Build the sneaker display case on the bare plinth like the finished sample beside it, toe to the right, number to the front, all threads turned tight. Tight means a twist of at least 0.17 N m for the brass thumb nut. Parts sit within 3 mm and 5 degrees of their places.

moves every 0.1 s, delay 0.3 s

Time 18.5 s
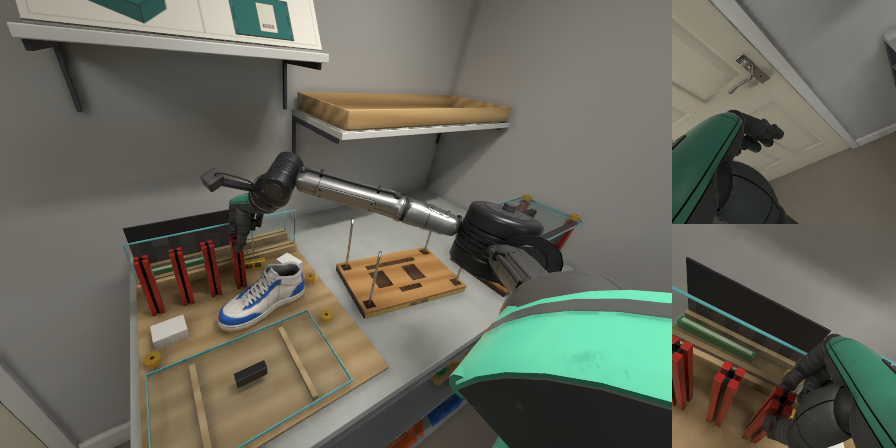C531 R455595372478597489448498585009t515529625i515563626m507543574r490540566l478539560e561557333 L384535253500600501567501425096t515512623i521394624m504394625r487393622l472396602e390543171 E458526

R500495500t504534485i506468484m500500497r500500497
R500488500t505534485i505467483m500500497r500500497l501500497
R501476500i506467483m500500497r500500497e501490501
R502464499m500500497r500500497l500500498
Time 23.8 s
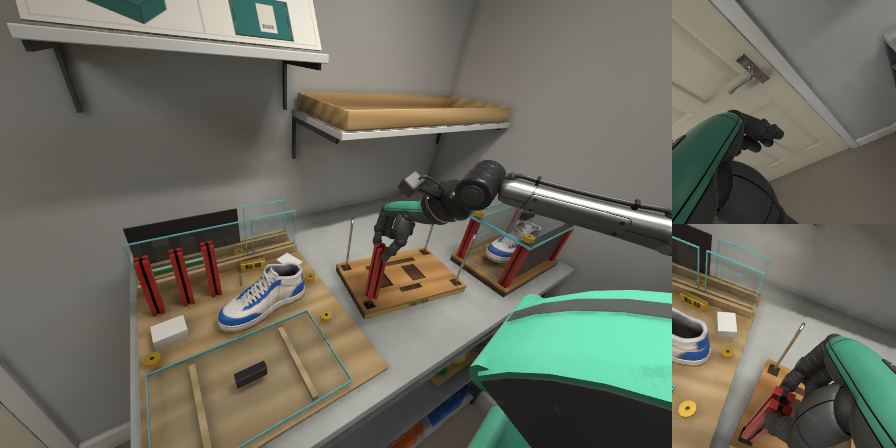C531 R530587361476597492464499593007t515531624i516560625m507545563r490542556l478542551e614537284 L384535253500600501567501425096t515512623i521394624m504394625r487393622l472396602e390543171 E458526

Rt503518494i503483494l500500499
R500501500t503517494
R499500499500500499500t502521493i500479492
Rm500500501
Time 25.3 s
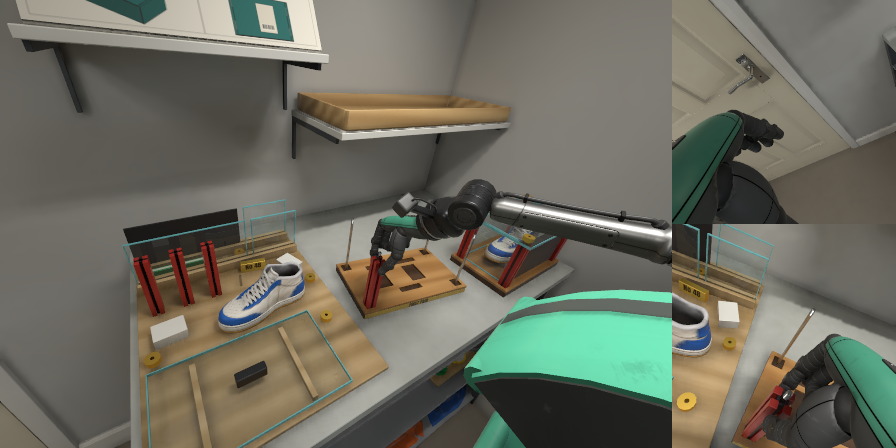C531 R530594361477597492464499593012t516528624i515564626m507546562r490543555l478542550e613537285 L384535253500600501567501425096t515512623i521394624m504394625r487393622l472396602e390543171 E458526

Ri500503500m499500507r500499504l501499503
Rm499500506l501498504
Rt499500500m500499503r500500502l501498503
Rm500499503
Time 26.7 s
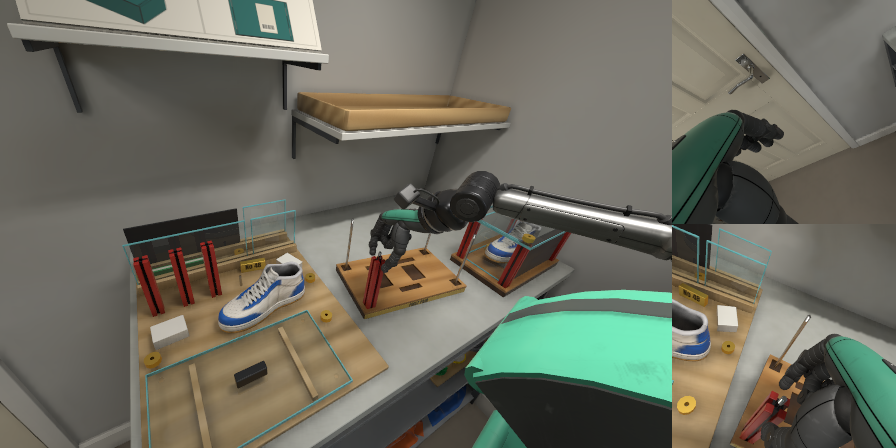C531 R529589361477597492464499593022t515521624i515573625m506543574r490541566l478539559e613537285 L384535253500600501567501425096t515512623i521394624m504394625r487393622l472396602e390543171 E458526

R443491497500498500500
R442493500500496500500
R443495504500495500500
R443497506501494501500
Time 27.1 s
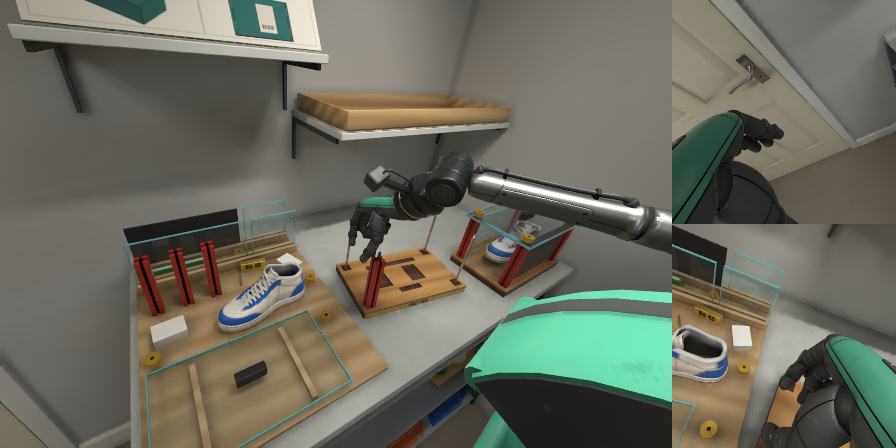C531 R515584360477597492464499593022t515521624i515573625m506543574r490541566l478539559e609538296 L384535253500600501567501425096t515512623i521394624m504394625r487393622l472396602e390543171 E458526

R443500508501495501500
R442501508501496501500
R442501507501496500500e451510533
R442501505501497500500
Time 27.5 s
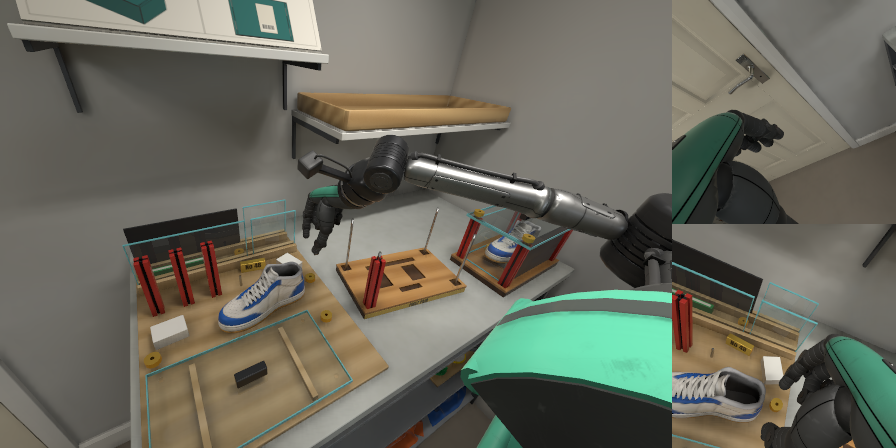C531 R493582360478597491458499591022t515521624i515573625m506543574r490541566l478539559e595543315 L384535253500600501567501425096t515512623i521394624m504394625r487393622l472396602e390543171 E458526

R443500504501497500500
R444501503500497501500
R445501503501497501500
R453502502501497501500
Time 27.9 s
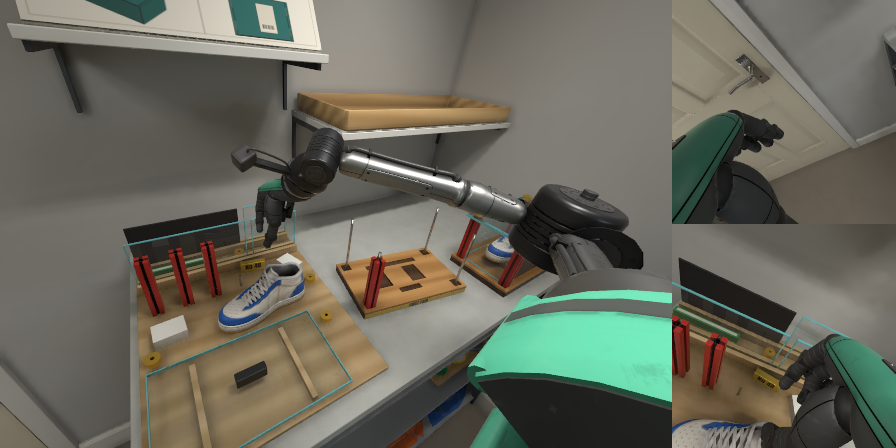C531 R469582363478597490453498588022t515521624i515573625m506543574r490541566l478539559e575548329 L384535253500600501567501425096t515512623i521394624m504394625r487393622l472396602e390543171 E458526

R467503501501497500500
R482502501
hold
hold
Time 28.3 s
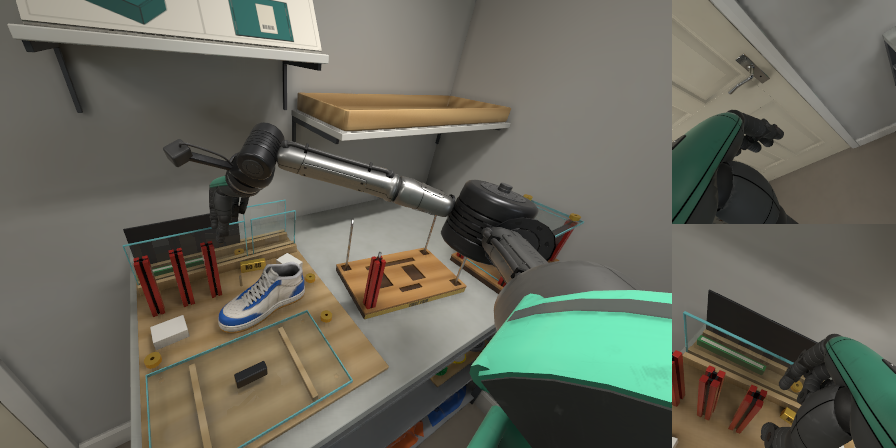C531 R448583364478597489449498586022t515521624i515573625m506543574r490541566l478539559e555551335 L384535253500600501567501425096t515512623i521394624m504394625r487393622l472396602e390543171 E458526

hold
R500500500
R500501500
R500506500500499501500e503499500
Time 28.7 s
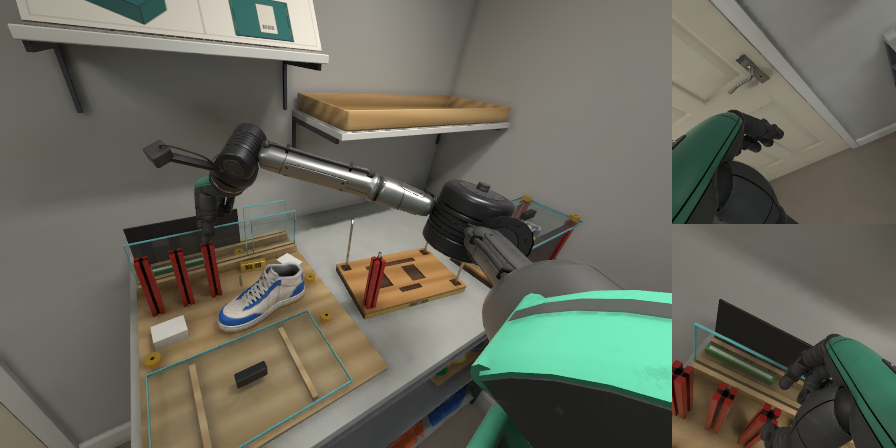C531 R443584364478597489448498585022t515521624i515573625m506543574r490541566l478539559e550551336 L384535253500600501566501425096t515512623i521394624m504394625r487393622l472396602e390543171 E458526

R501513501
R501521501
R501526501
R501523500
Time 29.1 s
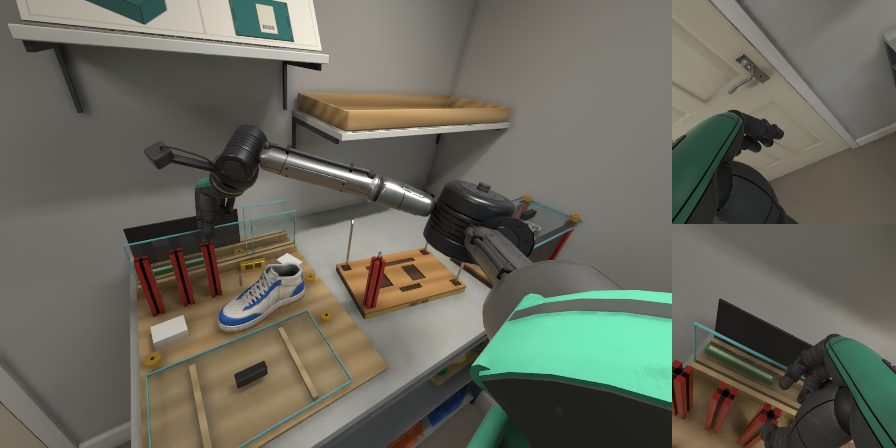C531 R443585364478597489447498585022t515521624i515573625m506543574r490541566l478539559e551551336 L384535253500600501567501425096t515512623i521394624m504394625r487393622l472396602e390543171 E458526

R501515500
R501507500
R500502500
hold
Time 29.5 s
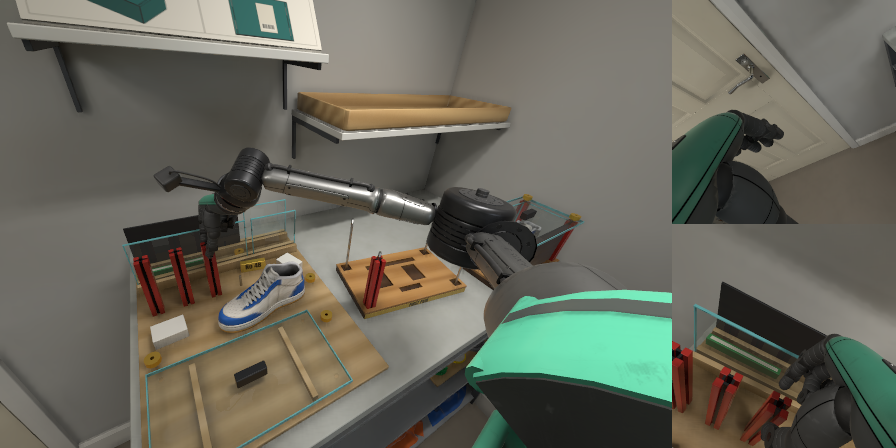C531 R443593365478597489447497585022t515521624i515573625m506543574r490541566l478539559e552554335 L384535253500600501567501425096t515512623i521394624m504394625r487393622l472396602e390543171 E458526

hold
Rt500505500i500495500
hold
Rt500505500i500495500
Rt500505500i500495500
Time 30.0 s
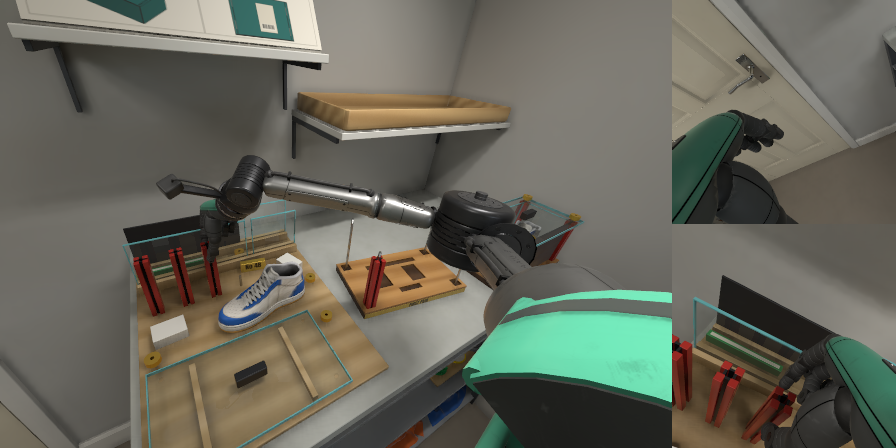C531 R443595365478597489447497585022t515521624i515573625m506543574r490541566l478539559e552554335 L384535253500600501566501425096t515512623i521394624m504394625r487393622l472396602e390543171 E458526

Rt500504500i500495500
Rt500505500i500495500
Rt500504500i500494500
Rt500500499i500494500
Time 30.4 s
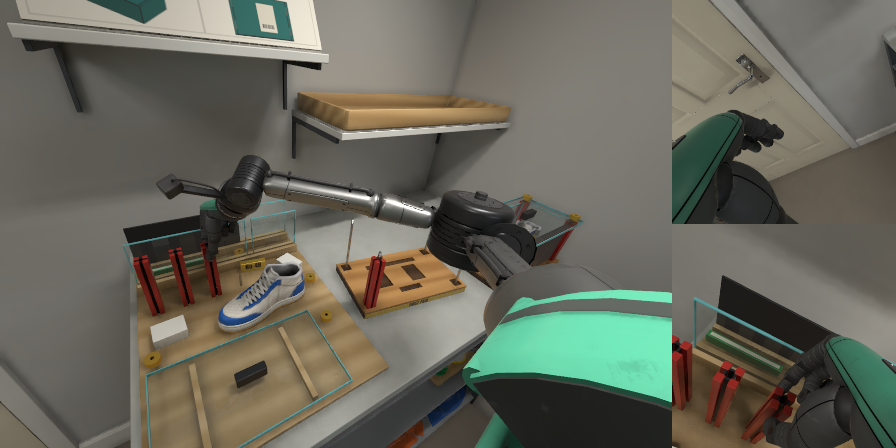C531 R443595365478597489447497585014t515527624i515567626m506543574r490541566l478539559e552554335 L384535253500600501566501425096t515512623i521394624m504394625r487393622l472396602e390543171 E458526

Rt501511496i502488496m500500499r500500499l500500499
Rt503524491i504478490m500500497r500500497l501500497
Rt504534486i506471485
Rm500500497r500500497
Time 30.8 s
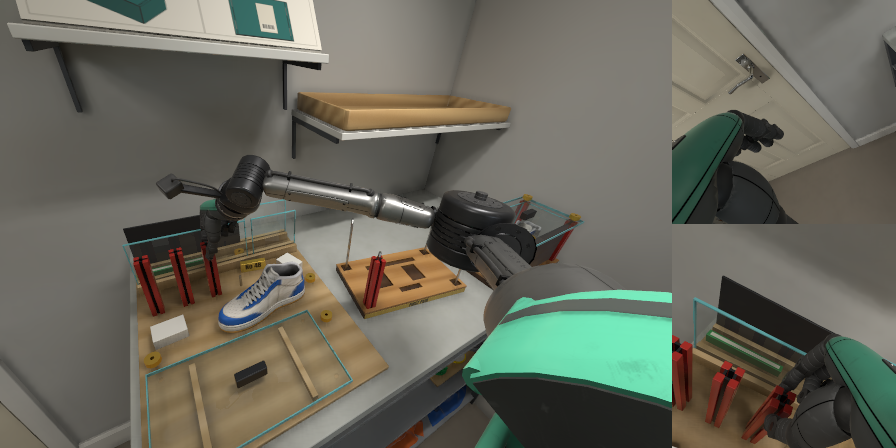C531 R443595365478597489447497585009t515529625i515563626m506543574r490541566l478539559e552554335 L384535253500600501567501425096t515512623i521394624m504394625r487393622l472396602e390543171 E458526

R500495500t504533486m500500497r500500497l501500498
R500487500i506471486m500500497l500500498
R502474501m500500497r500500497l500500498
R506462501500501501500t503525490i504477490m500500497r500500497l500500498
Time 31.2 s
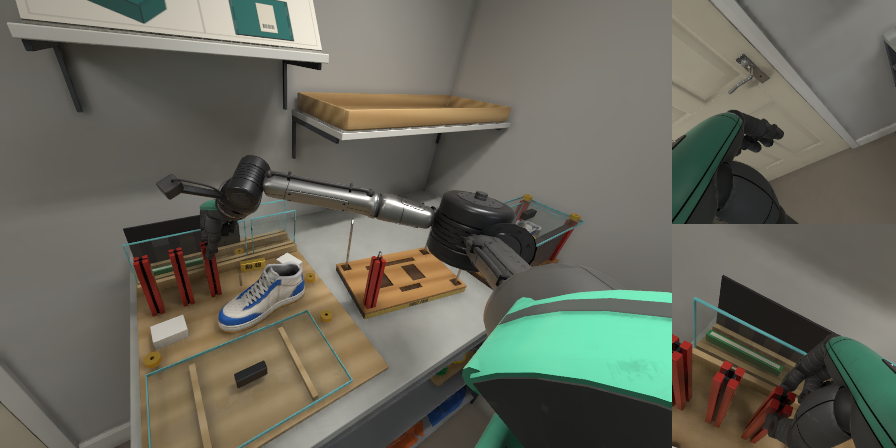C531 R443595365478597489447497585006t515531624i516560625m506544572r490541563l479539557e552554335 L384535253500600501567501425096t515512623i521394624m504394625r487393622l472396602e390543171 E458526

R516455503t502518494i503484494m500500497l500501498e512483500
R530455506500502500500t503522493i502480492m500500497r499501497l500501498
R543460509t506525491i498476489m500500497l500501498
R550466510500502499500t507528488i502473487m500500497
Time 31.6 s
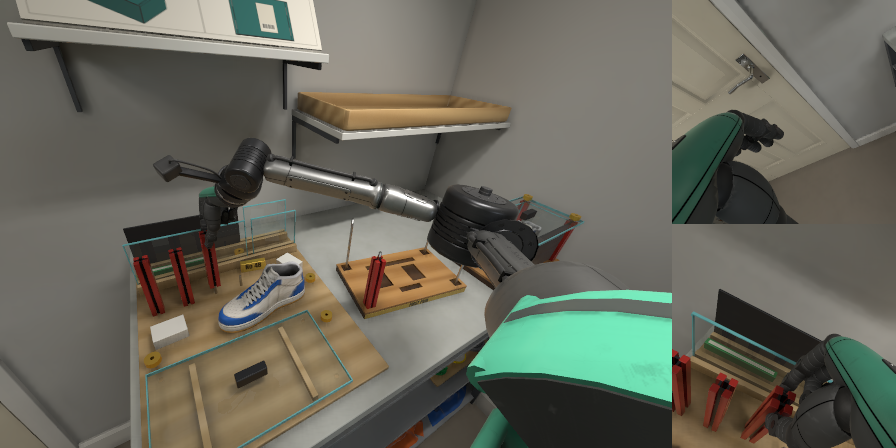C531 R444587365477597489447497585006t515531624i517561625m506544568r491540559l479539554e553552335 L384535253500600501567501425096t515512623i521394624m504394625r487393622l472396602e390543171 E458526

R554472511t507532486i505470486m500501498r500501499l500501499
R556477510499502499500t506535484i506469484
R558481508499502500500m500501499r500502499l500501499
R559484505500503500500
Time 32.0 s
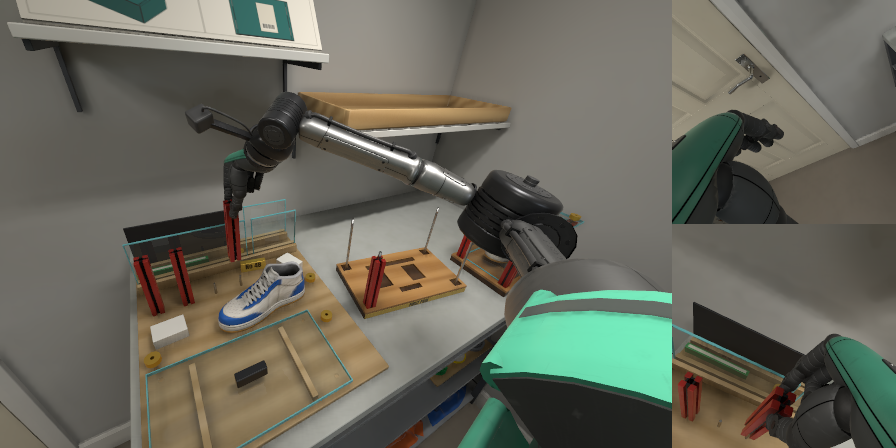C531 R459571368477597490450497586007t515531624i515561625m506544564r490541557l478541552e564546333 L384535253500600501566501425096t515512623i521394624m504394625r487393622l472396602e390543171 E458526

R560487503
R560488501500502499500
R560488502
R560488503499502499500
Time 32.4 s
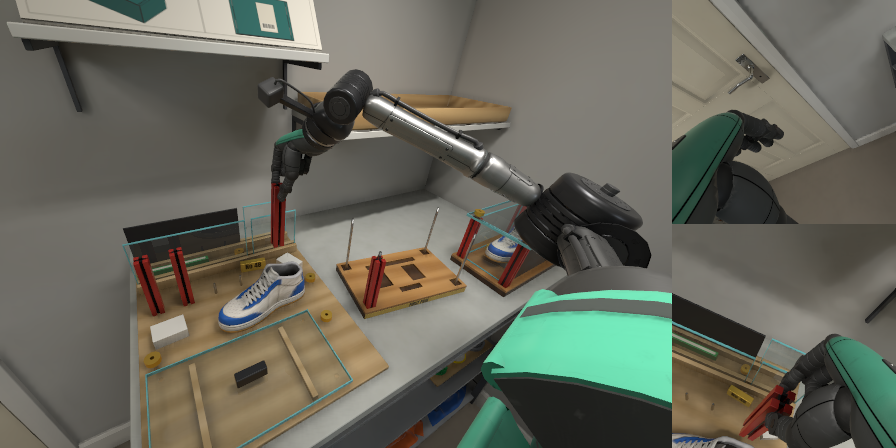C531 R482562372477597491452497588007t515532624i516561625m506545563r490543556l478542551e581544326 L384535253500600501566501425096t515512623i521394624m504394625r487393622l472396602e390543171 E458526

R560488505
R560488506e526498469
R561488507500501500500e522502471
R560489507e518501473
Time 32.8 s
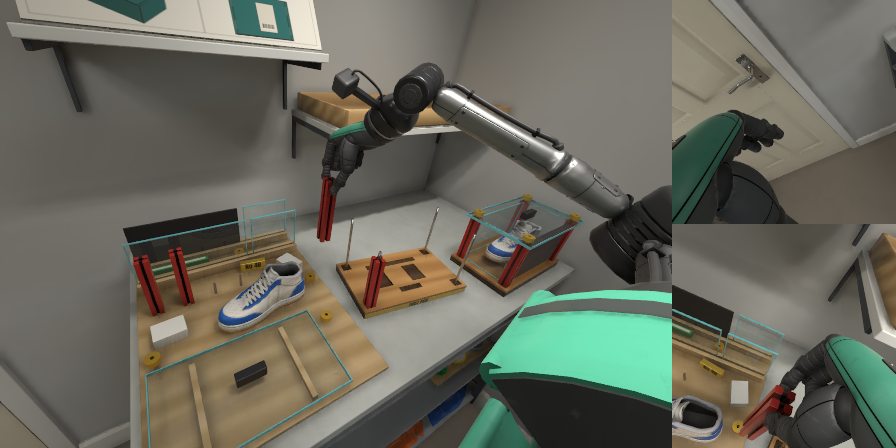C531 R506558373477597492455497589007t515532624i516561625m506545563r490543556l478542551e597541313 L384535253500600501566501425096t515512623i521394624m504394625r487393622l472396602e390543171 E458526

R560490508500502500500e514501477
R560492508
R560491509500502500500
R561493509
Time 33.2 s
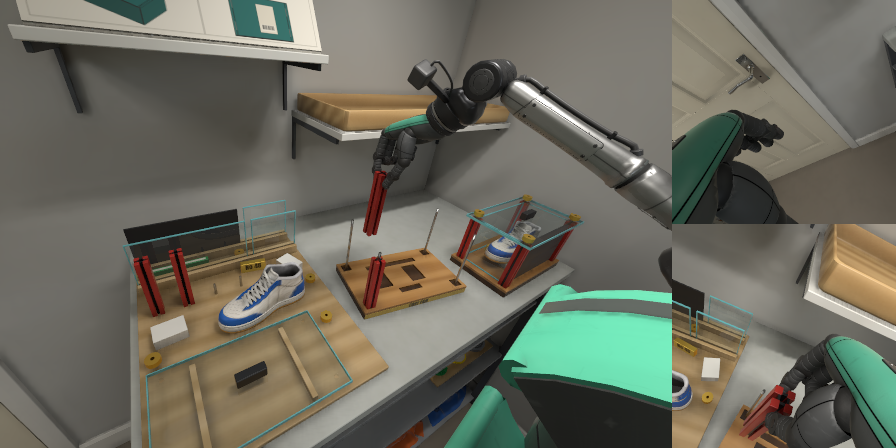C531 R530553375477597492456497590007t515532624i516561625m506545563r490543556l478542551e606541301 L384535253500600501566501425096t515512623i521394624m504394625r487393622l472396602e390543171 E458526

R560494509
R560495509500502499500
R559499510500503499500
R558504510500503499500
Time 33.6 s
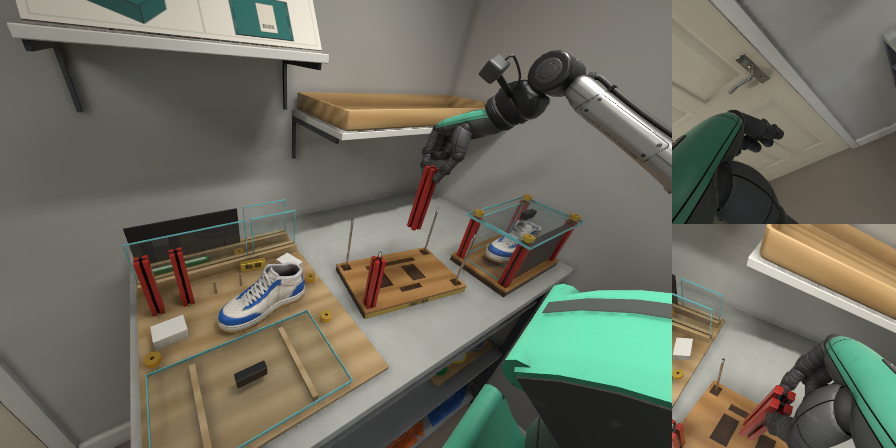C531 R554550379476597492458497591007t515532624i516561625m506545563r490543556l478542551e611541293 L384535253500600501566501425096t515512623i521394624m504394625r487393622l472396602e390543171 E458526

R549509508500503499500
R534512505500503499500
R517510502
R506505501500501500500
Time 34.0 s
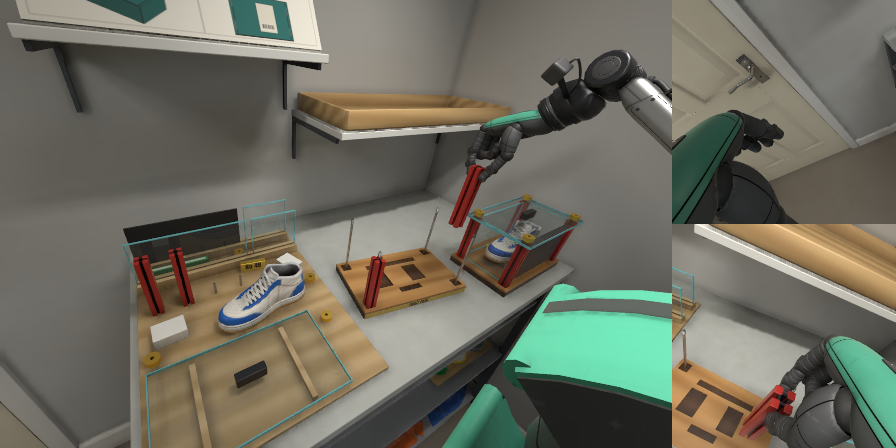C531 R577550383476597493460497592007t515532624i516561625m506545563r490543556l478542551e612541291 L384535253500600501566501425096t515512623i521394624m504394625r487393622l472396602e390543171 E458526

hold
hold
hold
hold
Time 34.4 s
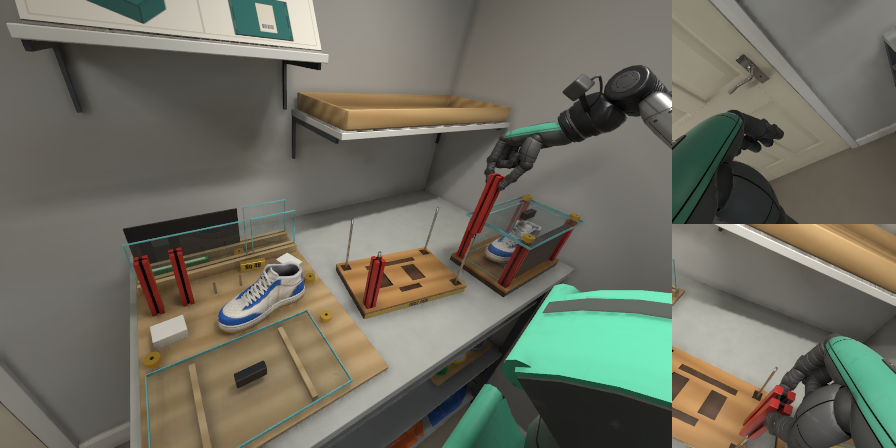C531 R587554384477597493463497593007t515532624i516561625m506545563r490543556l478542551e612542289 L384535253500600501567501425096t515512623i521394624m504394625r487393622l472396602e390543171 E458526

R500499499500501499500
R500500498500502498500
R500500498500502497500e501501497
R501501498500502497500e501502498
R501502499e501501498
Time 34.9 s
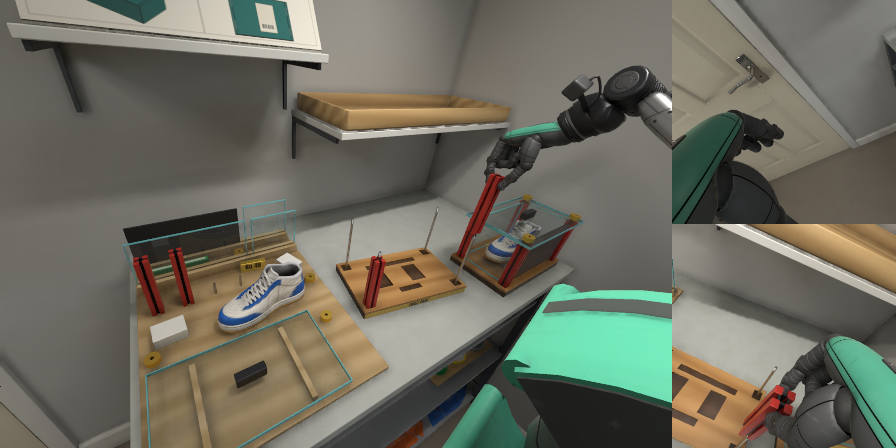C531 R587554384477597494464498593007t515532624i516561625m506545563r490543556l478542551e612542289 L384535253500600501567501425096t515512623i521394624m504394625r487393622l472396602e390543171 E458526

R501504500e500502499
R500505500
R500506500
R500504500
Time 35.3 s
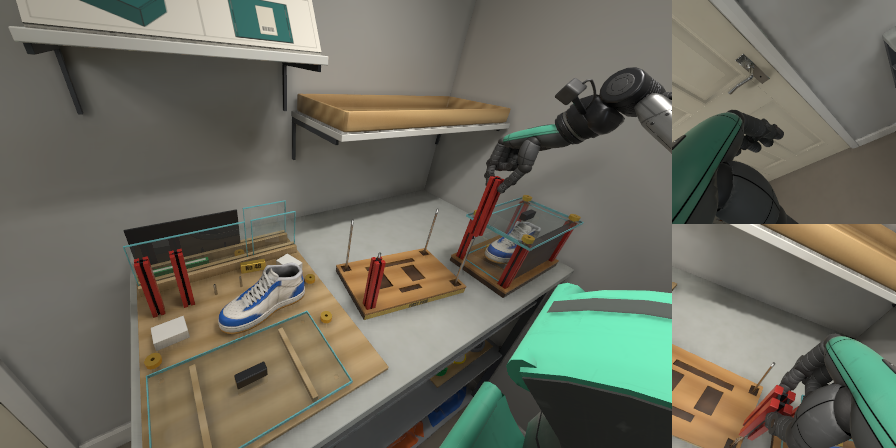C531 R587555384480598494466499594007t515532624i516561625m506545563r490543556l478542551e613543289 L384536254500600501566501425096t515512623i521394624m504394625r487393622l472396602e390543171 E458526

R500505499
R500506499
R500506500
R500505500
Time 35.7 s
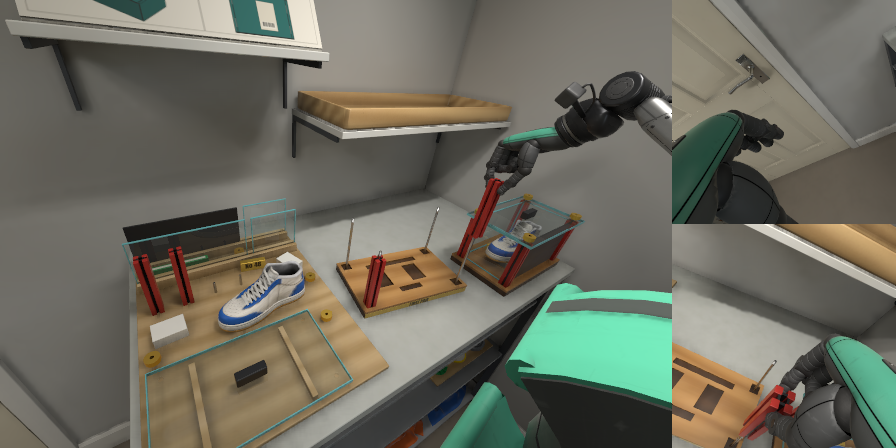C531 R587556384480598494466499594007t515532624i516561625m506545563r490543556l478542551e613542288 L384535253500600501567501425096t515512623i521394624m504394625r487393622l472396602e390543171 E458526

hold
R500499500
hold
R500500501
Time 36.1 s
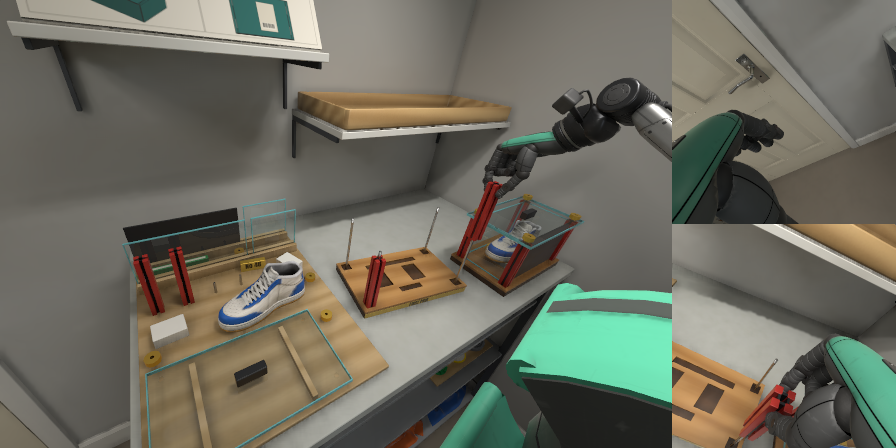C531 R587558384480598494466498594006t515532624i516561625m506545563r490543556l478542551e613543287 L384535253500600501566501425096t515512623i521394624m504394625r487393622l472396602e390543172 E458526

hold
hold
hold
R505501502499500504500t507534484i506468483
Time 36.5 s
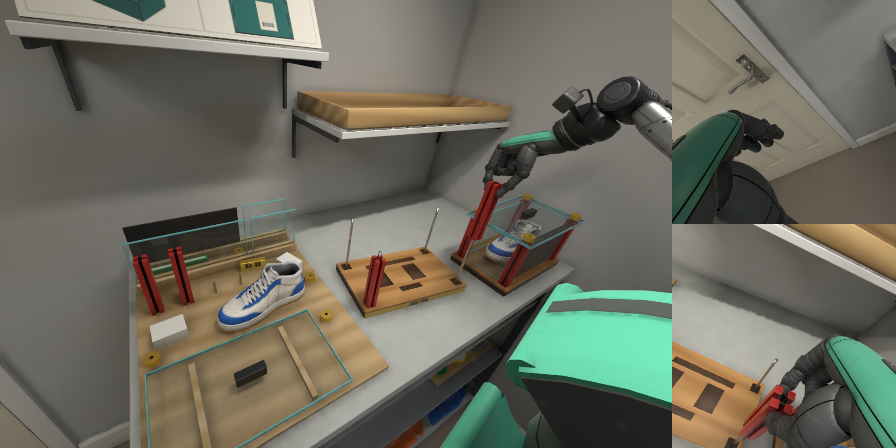C531 R587558384480598494466499594007t515532624i516561625m506545563r490543556l478542551e613542287 L384535253500600501566501425096t515512623i521394624m504394625r487393622l472396602e390543171 E458526

R508502504497500506500
R501502506495500500500
R491501505496500493500
R487499498502500490500
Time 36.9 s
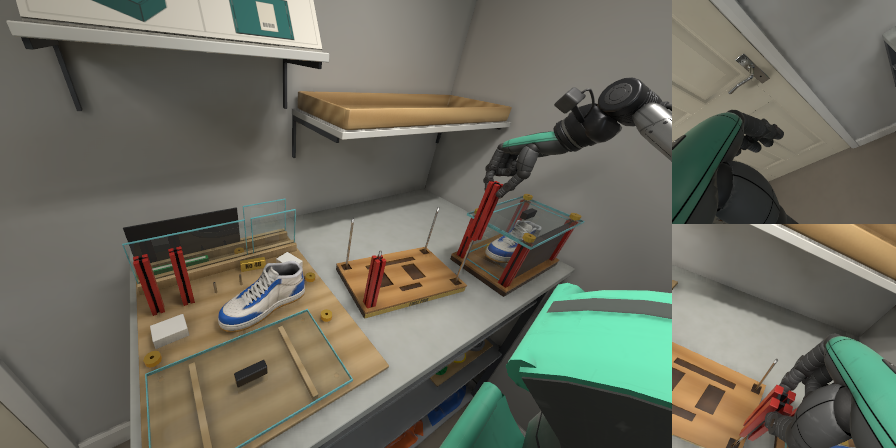C531 R588558384477597493466498594007t516532624i516561625m506545563r490543556l478542551e613543287 L384535253500600501566501425096t515512623i521394624m504394625r487393622l472396602e390543172 E458526

R491498489509500493500t503534484i506469484
R502499486510500501500
R512500491506500509500
R514501502498500511500
